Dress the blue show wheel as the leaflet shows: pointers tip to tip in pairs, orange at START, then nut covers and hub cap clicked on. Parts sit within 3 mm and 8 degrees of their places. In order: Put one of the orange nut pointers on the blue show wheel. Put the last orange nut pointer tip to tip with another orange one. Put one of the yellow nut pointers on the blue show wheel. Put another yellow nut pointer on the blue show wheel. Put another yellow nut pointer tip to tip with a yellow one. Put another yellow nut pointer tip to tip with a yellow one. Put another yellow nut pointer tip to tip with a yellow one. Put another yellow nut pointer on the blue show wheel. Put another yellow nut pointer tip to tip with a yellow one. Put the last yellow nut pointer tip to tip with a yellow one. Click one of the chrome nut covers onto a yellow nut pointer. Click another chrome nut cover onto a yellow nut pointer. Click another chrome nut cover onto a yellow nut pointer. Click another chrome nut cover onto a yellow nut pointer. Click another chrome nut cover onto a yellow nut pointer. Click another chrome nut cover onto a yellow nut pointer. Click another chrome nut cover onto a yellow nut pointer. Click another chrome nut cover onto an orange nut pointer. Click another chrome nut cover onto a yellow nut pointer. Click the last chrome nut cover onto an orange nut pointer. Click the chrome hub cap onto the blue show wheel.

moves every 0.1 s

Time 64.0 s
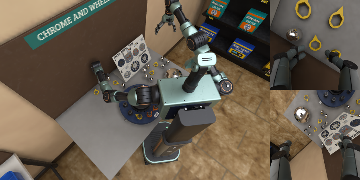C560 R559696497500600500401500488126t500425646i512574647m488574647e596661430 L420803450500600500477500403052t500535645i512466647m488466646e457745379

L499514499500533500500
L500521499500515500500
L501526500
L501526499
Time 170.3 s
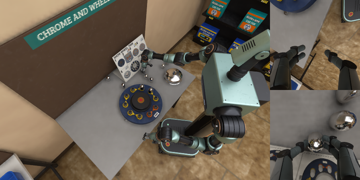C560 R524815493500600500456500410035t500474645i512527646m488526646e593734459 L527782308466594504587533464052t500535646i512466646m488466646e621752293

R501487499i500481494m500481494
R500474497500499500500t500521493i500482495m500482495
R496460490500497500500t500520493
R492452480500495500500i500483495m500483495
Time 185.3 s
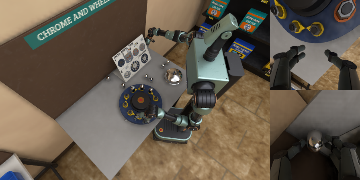C560 R526815572467594493519500402049t500466645i512533647m488533647e599732523 L511793350466594504587533464052t500535646i512466646m488466646e605763335

R501501499500500500500t500507499i500494499m500494499
Rt500502500i500497500m500497500
Rm500495500
R501498499
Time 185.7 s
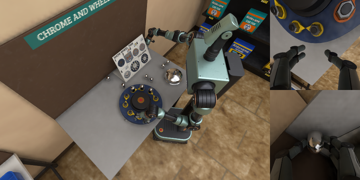C560 R526815572466594493519500402041t500470645i512529647m488527647e598733523 L511793350466594504587533464052t500535646i512466646m488466646e605763335

Rt500504499i500496499m500497499
Rt500516496i500489497m500491497
Rt500525492i500482495m500484495
Rt500527490i500480494m500481494
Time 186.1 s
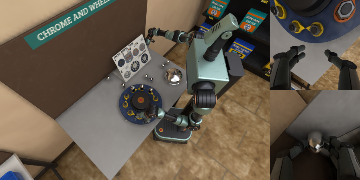C560 R526815572467594493519500402037t500473645i512527646m488526646e598733523 L511793350466594504587533464052t500535646i512466646m488466646e605763335

R501497499t500526490i500478494m500480494
R501490500498505500500
R501482501496512500500t500524491i500479494m500481494
R502478504491525499500t500523492i500480494
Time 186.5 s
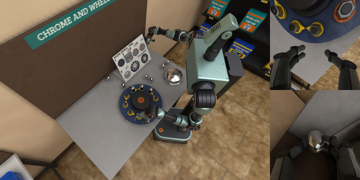C560 R526810573466594494507495400036t500473645i512527647m488526646e600731524 L511793350466594504587533464052t500535646i512466646m488466646e605763335

R505478507486537498500t500522492m500482495
R509480509483544497500i500481494m500483495
R514482510483546497500
R517486510483545497500
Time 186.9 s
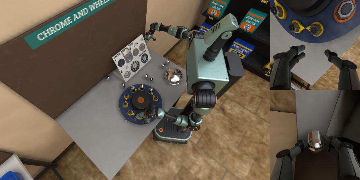C560 R530803578466594493445474420036t500473645i512527647m488526646e605726528 L511793350466594504587533464052t500535646i512466646m488466646e605763335

R520489511483546497500
R521492510483545497500
R522494510483546497500t500521492
R523496510483546497500
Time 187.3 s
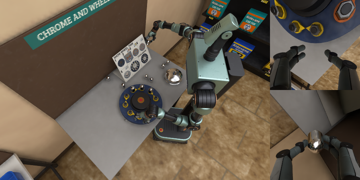C560 R539800582465593493409464479036t500473645i512527647m488526646e611721531 L511793350466594504587533464052t500535646i512466646m488466646e605763335

R524497509483546496500
R524498509483546496500
R523498508483546496500
R524498507483547496500
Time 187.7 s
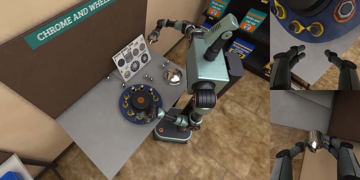C560 R548800586466594493418474550036t500473645i512527647m488526646e616716534 L511793350466594504587533464052t500535646i512466646m488466646e605763335

R524497507483546497500
R523497506484545497500
R524497506483546496500
R524497506483546496500
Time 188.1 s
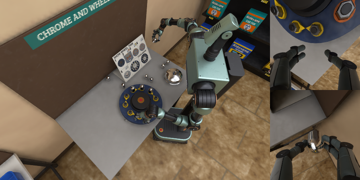C560 R558799590466594493469496595036t500473645i512527647m488526646e620711535 L511793350466594504587533464052t500535646i512466646m488466646e605763335

R524497506484546496500
R524497505484545496500
R525497505483546497500
R524497504484545497500
